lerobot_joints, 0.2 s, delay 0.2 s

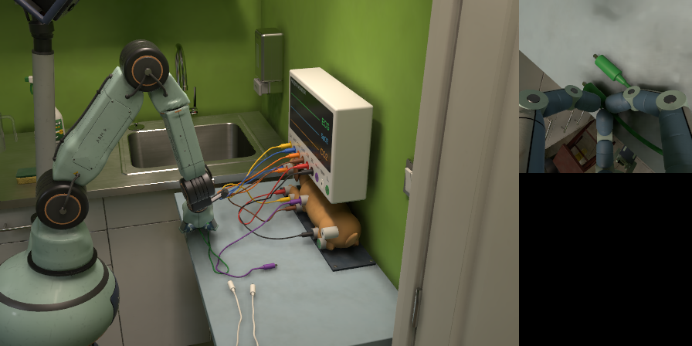R joints -5 23 138 -96 -35 -159, 322 175 17, 7 59 -81, -10 -80 -59, 7, tips 0 -14 131, 9 4 131, -10 5 131. Torso joints 281. Camera 130 -1302 887, 23 88 -43, 97 -25 -1
{"j1.pos": -4.6, "j2.pos": 23.1, "j3.pos": 137.6, "j4.pos": -95.5, "j5.pos": -35.2, "j6.pos": -159.5, "grip.pos": 5, "thumb_x.pos": 0.0, "thumb_y.pos": -14.4, "thumb_z.pos": 130.7, "index_x.pos": 9.0, "index_y.pos": 3.8, "index_z.pos": 131.0, "middle_x.pos": -9.9, "middle_y.pos": 4.8, "middle_z.pos": 131.0, "t1.pos": 281.4}

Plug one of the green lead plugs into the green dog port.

{"j1.pos": -4.6, "j2.pos": 19.2, "j3.pos": 137.8, "j4.pos": -100.8, "j5.pos": -35.9, "j6.pos": -153.0, "grip.pos": 0, "thumb_x.pos": 0.0, "thumb_y.pos": -13.7, "thumb_z.pos": 130.3, "index_x.pos": 5.0, "index_y.pos": 2.8, "index_z.pos": 130.0, "middle_x.pos": -5.9, "middle_y.pos": 3.8, "middle_z.pos": 130.0, "t1.pos": 281.6}
